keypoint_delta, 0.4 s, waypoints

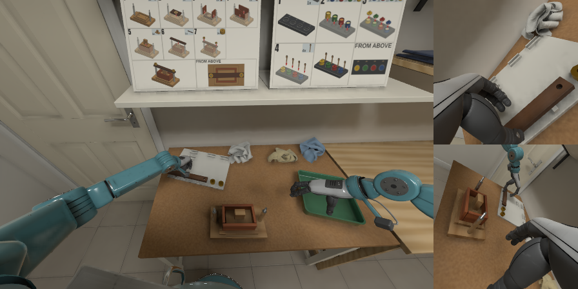R 329 495 231, 0 100 0, -81 0 58, 96, tips 15 -12 123, 21 106 124, 4 106 125. L -158 627 460, 0 100 0, -25 0 -97, 44, tips 15 -17 125, 21 -76 126, 4 -76 126. Base. Head 11 43. Camera 687, 0 68 73, 100 0 0

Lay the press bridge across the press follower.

L500508500499500496501500505t500500500i500500500m500500500 B500500500
